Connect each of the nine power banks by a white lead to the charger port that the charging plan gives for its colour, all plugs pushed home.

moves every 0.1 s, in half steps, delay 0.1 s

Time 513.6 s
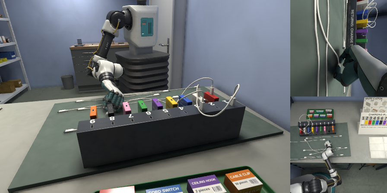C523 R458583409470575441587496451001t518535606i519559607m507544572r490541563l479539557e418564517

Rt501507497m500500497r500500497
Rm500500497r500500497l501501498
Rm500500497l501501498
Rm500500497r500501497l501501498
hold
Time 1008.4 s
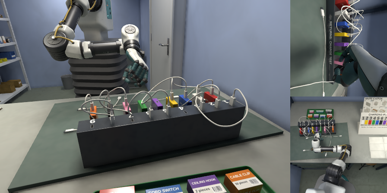C523 R481554408457580458581512442012t517528607i518566608m506544574r490540566l479540559e402516441

R498514530514492501500
hold
hold
hold
hold
hold
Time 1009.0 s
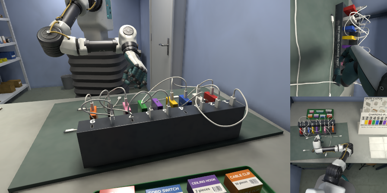C523 R481557412459582461583516446012t517528607i518566608m506544574r490540566l479540559e401513439

R504498503
R506498503
hold
hold
hold
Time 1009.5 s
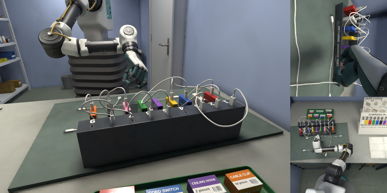C523 R482557412459582461583516446012t517528607i518566608m506544574r490540566l479540559e401515440

R504498503
R511498506500498500500 B498499498
R522498510 B495498495
R532498512500496500500 B493497492
R539498518500496500500 B491496490
R547496521500494500500 B489495488
